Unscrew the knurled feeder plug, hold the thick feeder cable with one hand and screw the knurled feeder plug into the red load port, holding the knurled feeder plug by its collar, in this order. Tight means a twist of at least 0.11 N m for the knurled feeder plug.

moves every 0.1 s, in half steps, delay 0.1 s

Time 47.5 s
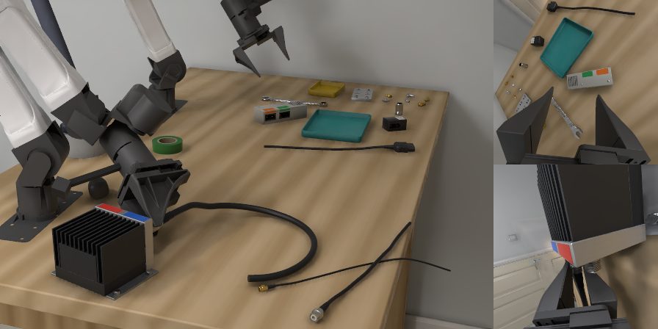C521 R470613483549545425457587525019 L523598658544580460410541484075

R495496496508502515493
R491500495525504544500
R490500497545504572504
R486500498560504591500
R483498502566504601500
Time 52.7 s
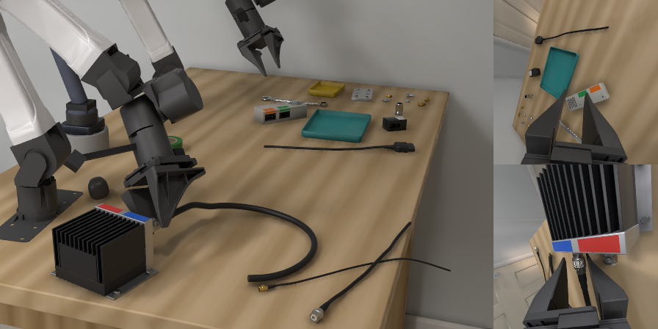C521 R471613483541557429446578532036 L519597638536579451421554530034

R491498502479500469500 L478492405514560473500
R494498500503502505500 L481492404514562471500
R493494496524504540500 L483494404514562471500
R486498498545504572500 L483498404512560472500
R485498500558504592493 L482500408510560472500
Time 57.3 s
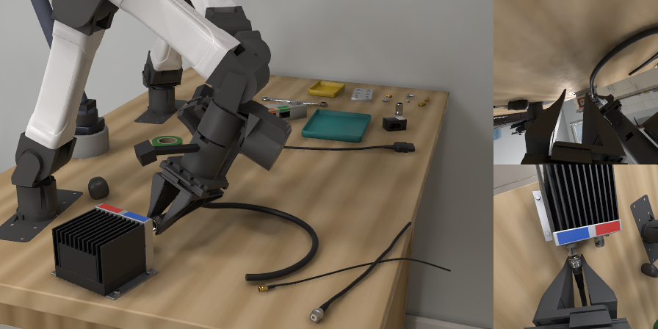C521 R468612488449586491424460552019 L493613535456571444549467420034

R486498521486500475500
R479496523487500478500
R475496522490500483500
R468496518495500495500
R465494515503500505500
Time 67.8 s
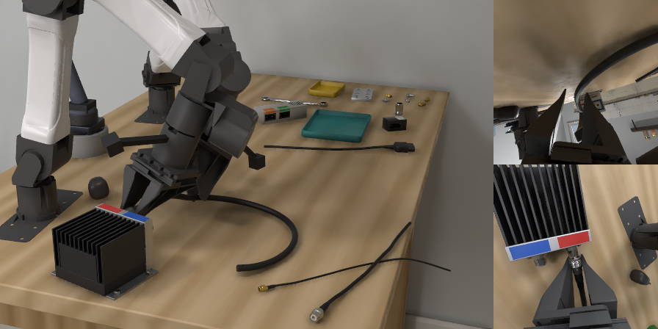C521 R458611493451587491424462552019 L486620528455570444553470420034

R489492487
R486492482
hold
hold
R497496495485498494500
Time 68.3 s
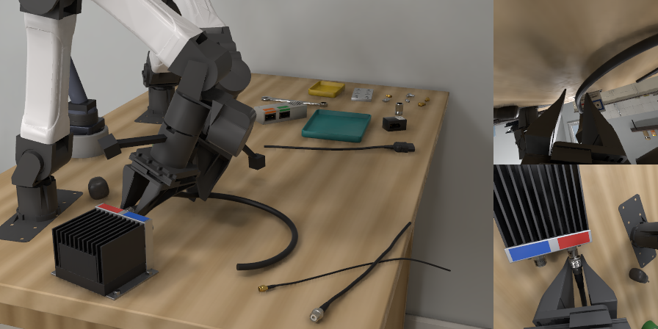C521 R458611493453588494423463552019 L486620528455570445553470420034

R506498508481498486500
R506494508490496499500
R502490499502496515500
R496490491506498516500
R493492488502498509500
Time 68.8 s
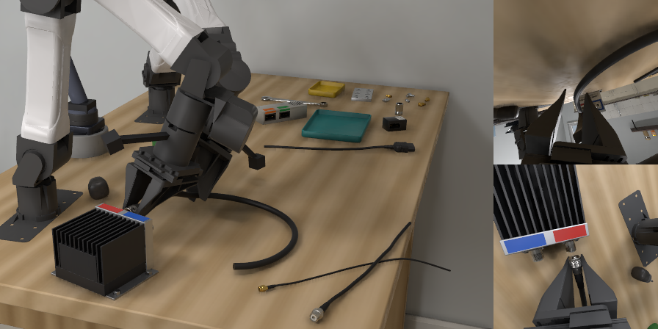C521 R458611494451587492424462553019 L486620528455570444553470420034

hold
R497496495
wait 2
R502500501494498490500
R505504504488498482500
R501500504495498495500
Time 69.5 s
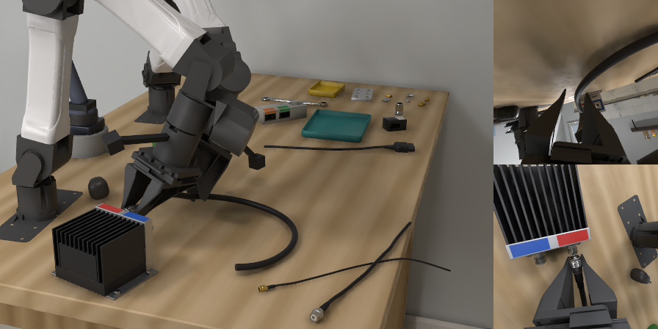C521 R459611493455588489422467553019 L486620528455570445553470420034

R498496501507498512500
R495494496510500515500
R492496492
hold
hold
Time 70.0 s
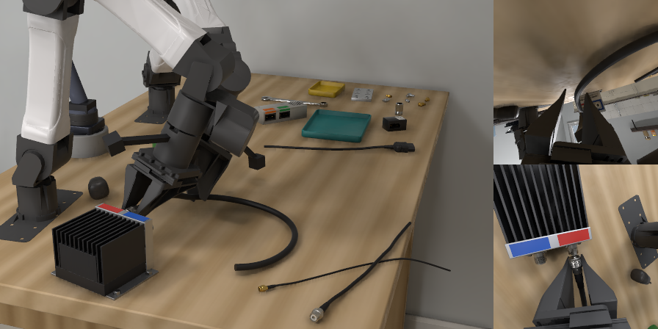C521 R458611493451587491424462552019 L486620528455570444553470420034

hold
R501500504492498492500
R503502511488498484500
R501498511495500495500
R499494504507500512500
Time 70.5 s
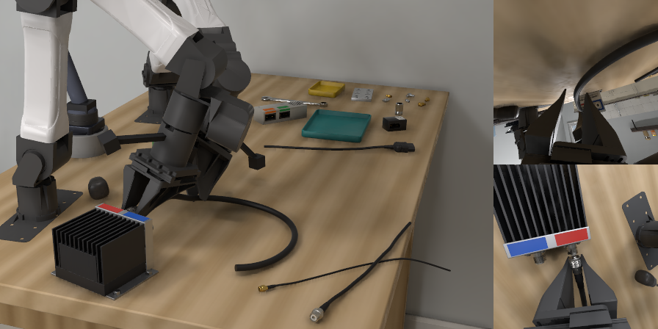C521 R459611494455588488422468554019 L486620528455570445553470420034

R495494496510500515500
R492496492
hold
hold
hold
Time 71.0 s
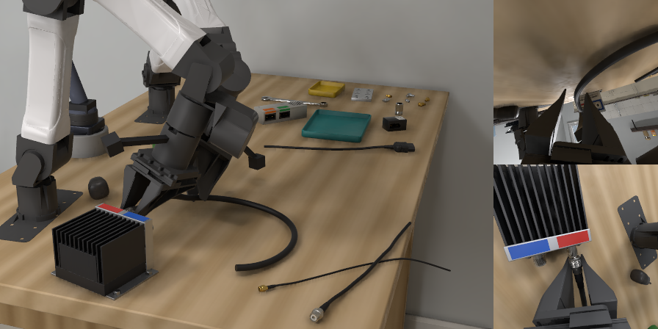C521 R458611493451587491424462553019 L486620528455570445553470420034

R503498503492498490500
R506500508488498482500
R504498507497500495500
R501496504509500513500
R497496497510498515500
R492496492
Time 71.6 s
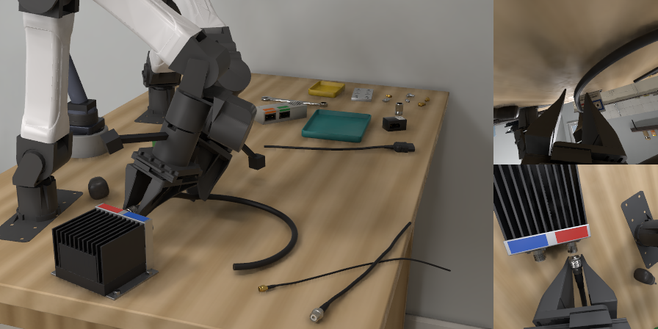C521 R459611494452587490423464552019 L486620528455570445552470420034

R493494494501500502500
R497496497
hold
R498496499
hold
R497494495499500502500
R496494493
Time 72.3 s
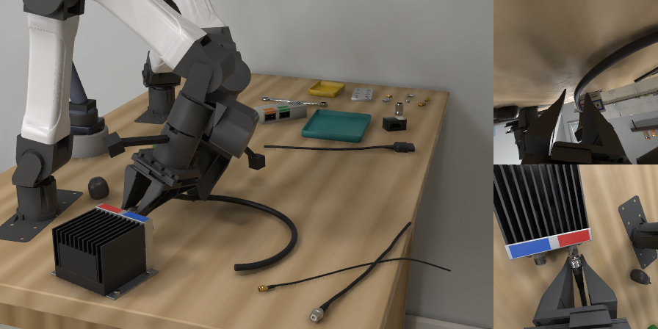C521 R458611493451587491424462552019 L486620528455570445553470420034

R494494492
R492496490
R489496487
R488494482
R486492482
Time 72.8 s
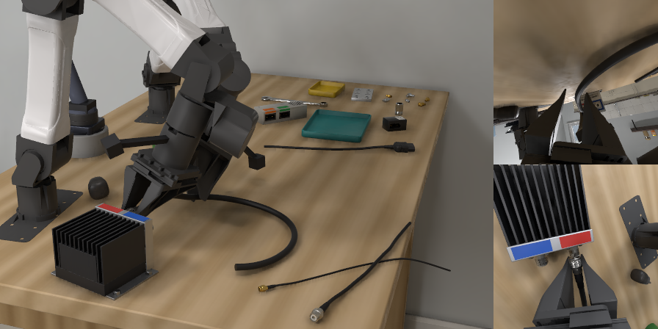C521 R458611492452588493423462552019 L486620528455570445553470420034

hold
hold
R495496496487498494500
R504500509481498486500
R506496510490496499500
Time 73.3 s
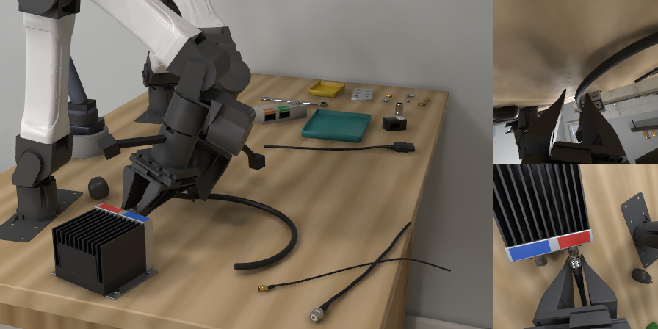C521 R458612494457590490422468554019 L486620528455570445553470420034

R502492501502498515500
R496490491506498516500
R492492490
R494494490
hold
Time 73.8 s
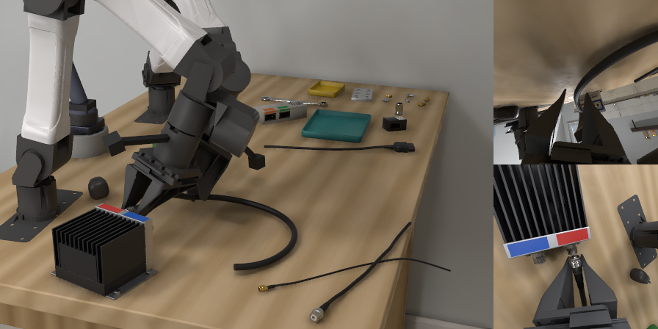C521 R458611493451587491424462552019 L486620528455570445553470420034

hold
hold
R497496495
R496498493
R494496492
R492496490
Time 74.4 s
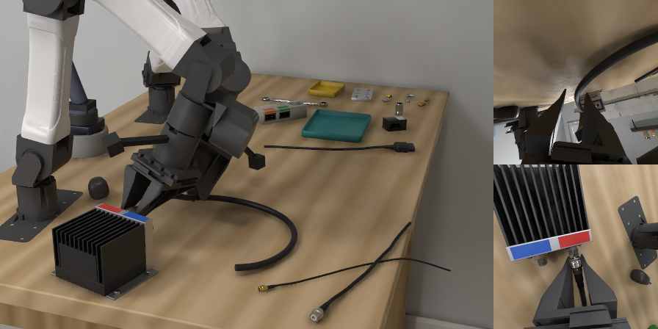C521 R458611493451587491424462552019 L486620528455570445553470420034

R490496485
R486494482
hold
hold
R495496495487498494500
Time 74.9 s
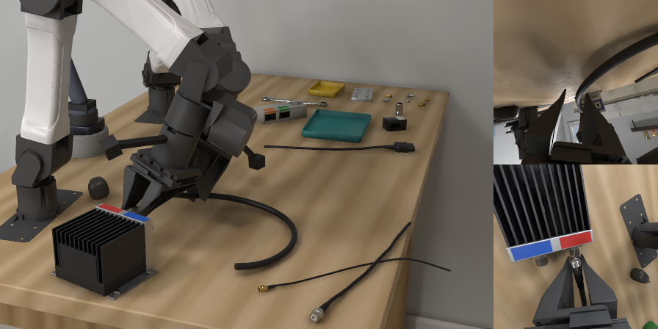C521 R458611493453588494423462552019 L486620528455570445553470420034

R502498507481498486500
R504494507490496499500
R501490502504498516500
R498492493506498516500
R494494490
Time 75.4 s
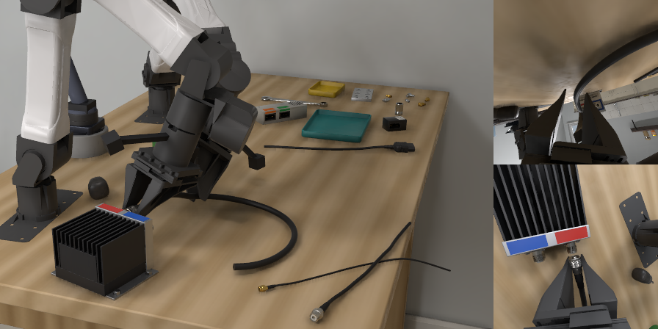C521 R458611494451587491424463552019 L486620528455570445552470420034

hold
hold
hold
R499498502492500490500
R502500507488500482500
R500498508497500495500
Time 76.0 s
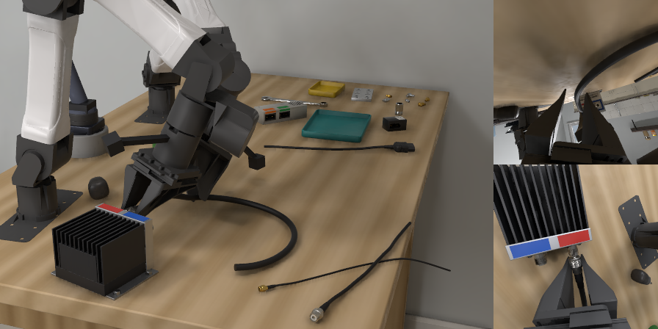C521 R458611493455588489422467554019 L486620528455570445553470420034

R499496504509498513500
R495496496510498517500
R492496492
hold
hold
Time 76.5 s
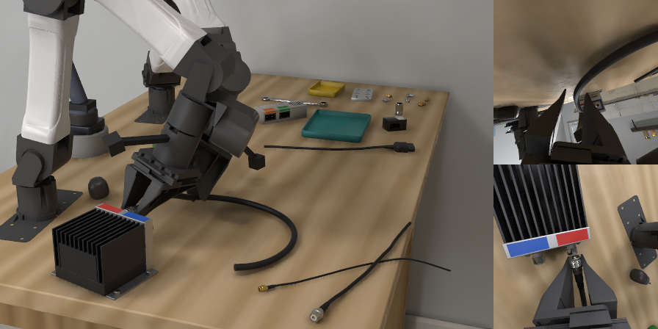C521 R458611493451586491424462552019 L486620528455570445553470420034

hold
R497496497
R495494495500500500500
R493494494
R492494492
R489494487
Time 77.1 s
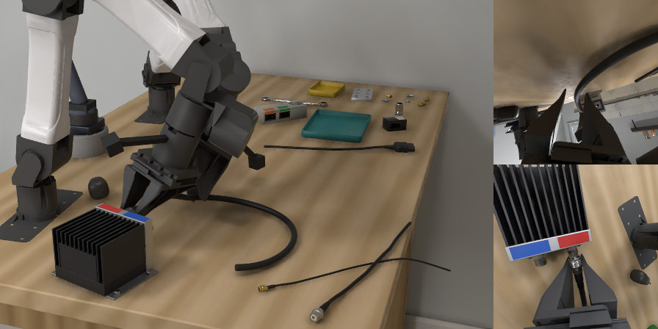C521 R458611493451587492424462552019 L486620528455570445553470420034

R486492484499500504500
hold
hold
R497496497487498494500
R504498509481498486500
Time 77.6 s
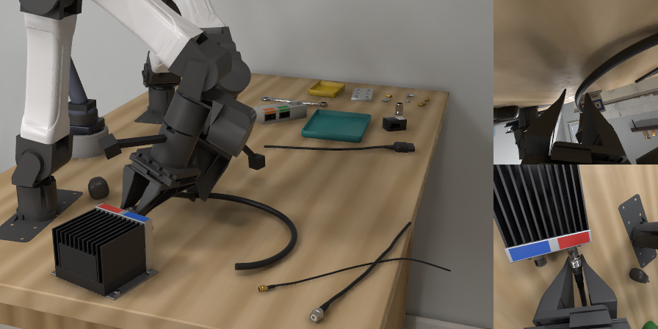C521 R458611493454588493423464553019 L486620528455570445552470420034

R506494510490496497500
R504492501505498514500
R496494493508498517500
R492496492
hold
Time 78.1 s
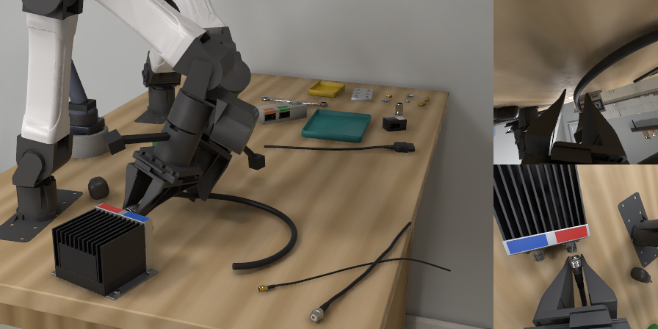C521 R458611494451587491424462552019 L486620528455570445553470420034

hold
hold
R500500500492500490500
R503502503488500482500
R501498502495500495500
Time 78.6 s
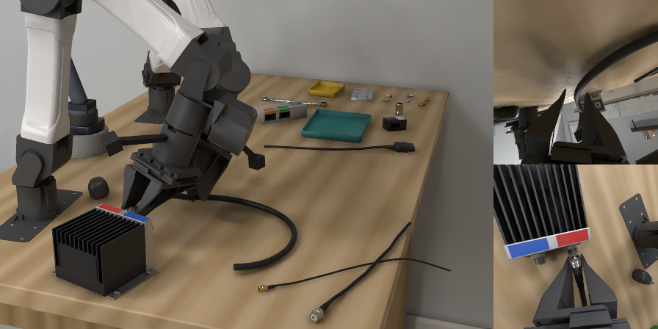C521 R458611494456589488422469554019 L486620528455570445553470420034

R499496502506498514500
R497494497510498517500
R493494494
R494494492
hold
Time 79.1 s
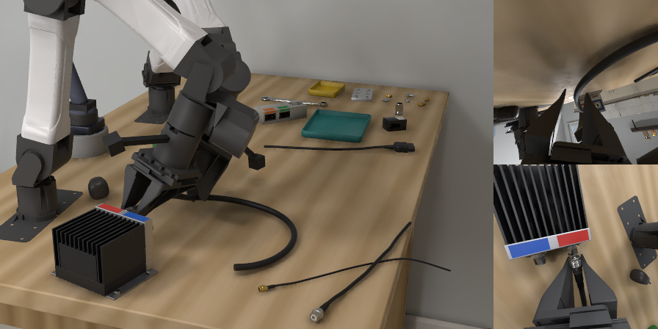C521 R458611493450586491424462552019 L486620528455570445553470420034

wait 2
R496496499
R495496496500500500500
R493496494
R490496491
R489496487
R486494484
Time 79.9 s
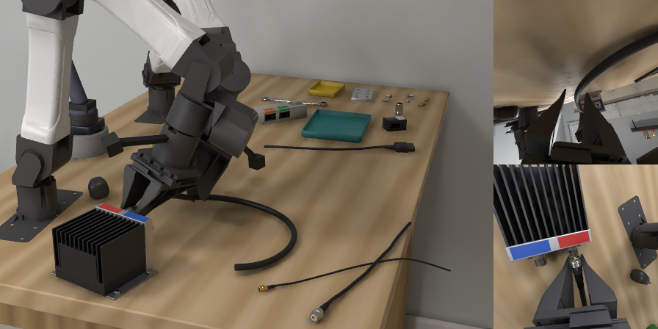C521 R458611493452587492424462552019 L486620528455570445553470420034

hold
hold
R495496496487498494500
R504498509481498486500
R506494510490496499500
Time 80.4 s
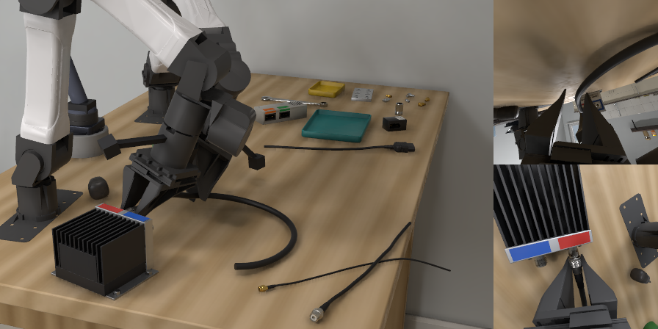C521 R458612494457590489422469554019 L486620528455570445553470420034

R501492502505498514500
R496494493508498517500
R492494492
R494496492
R495496496499500502500
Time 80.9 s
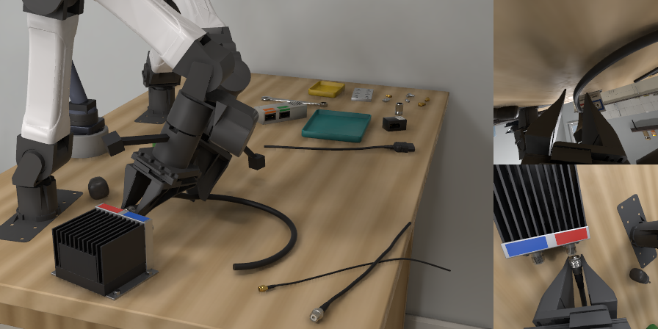C521 R458611493451587491424462552019 L486621528455570445553470420034

hold
hold
R501500502492500490500
R507502506488498482500
R505500505497500495500
R501496502506500514500
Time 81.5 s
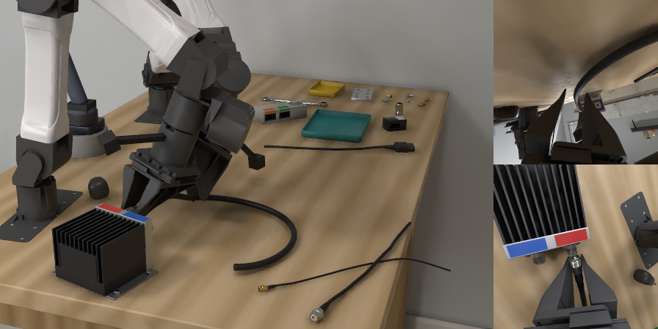C521 R458611494457589487421470554019 L486620528455570445553470420034

R497496497508500517500
R492496492
hold
hold
hold
